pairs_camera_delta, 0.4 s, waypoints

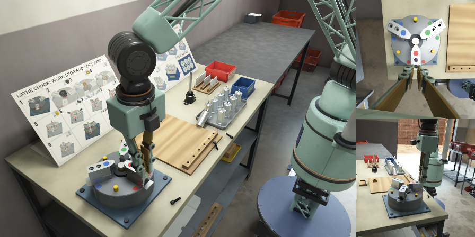R -99 141 739, 0 81 59, 67 -43 60, 11. Base. Camera 701, 1 -81 -58

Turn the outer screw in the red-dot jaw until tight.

grip=+15 | base forward=+0 left=+0 turn_left=+0.0
